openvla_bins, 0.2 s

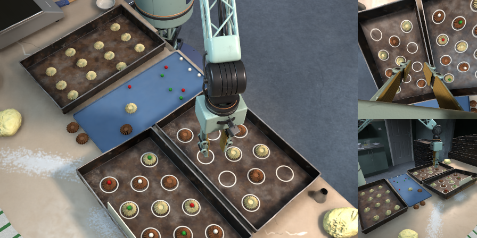R 112 87 1253, 0 55 83, -95 25 -17, 48. Base. Camera 2111, 1 -54 -84

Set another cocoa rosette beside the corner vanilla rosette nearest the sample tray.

90 121 132 128 141 147 69 128 128 128
